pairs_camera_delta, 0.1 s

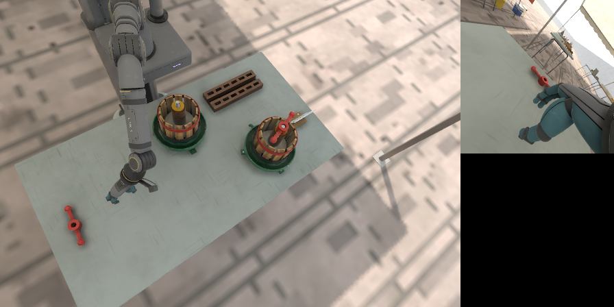R -373 149 915, -14 38 92, -85 44 -31, 50, tips 13 8 105, 20 70 105, 5 71 105. Base. Camera 1775, 13 -38 -92

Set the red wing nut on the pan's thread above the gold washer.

position x=-2 y=+1 z=+0 rotation rx=+0.1 ry=+0.2 rz=+0.0 grip=-1 thumb thumb_x=+0 thumb_y=+0 thumb_z=+0 index index_x=+0 index_y=+0 index_z=+0 middle middle_x=+0 middle_y=+0 middle_z=+0 | base forward=-2 left=-31 turn_left=+0.0
